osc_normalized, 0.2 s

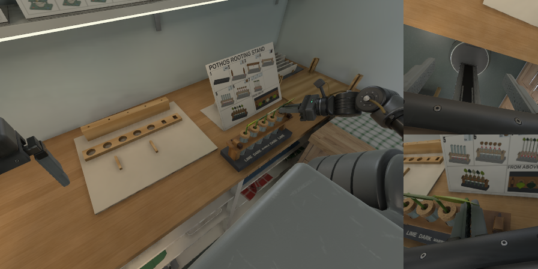R 365 -686 1032, 85 26 -47, 29 -96 0, 4. L 379 76 1243, 0 0 -100, 0 -100 0, 110. Base. Head -40 46. Camera 112 -52 1511, 53 -45 -72, -64 -77 0

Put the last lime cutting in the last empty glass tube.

[0.000, -0.001, -0.002, -0.003, -0.004, 0.000, 0.63, 0.000, 0.000, 0.000, 0.000, 0.000, 0.000, -1.00, 0.000, 0.000, 0.000, 0.000, 0.000]
